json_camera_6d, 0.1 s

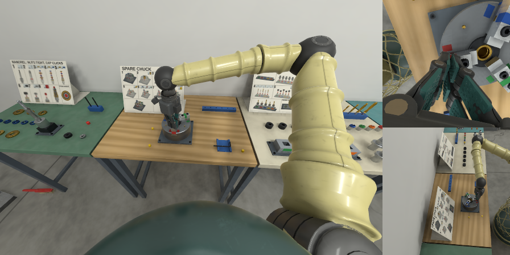R -91 -17 634, 0 70 71, 54 -60 59, 3. Base. Head -15 45. Camera 1427, 0 -71 -71
{"arm": {"position": [-0.091, -0.017, 0.634], "rotation": [-0.844, -0.380, 0.378, 0.536, -0.601, 0.593], "gripper": 0.003}, "base": [0.000, 0.000, 0.000], "head": [-0.261, 0.785]}

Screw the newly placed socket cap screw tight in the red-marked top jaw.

{"arm": {"position": [-0.090, -0.017, 0.634], "rotation": [-0.987, -0.113, 0.110, 0.158, -0.702, 0.695], "gripper": 0.018}, "base": [0.000, 0.000, 0.000], "head": [-0.259, 0.784]}
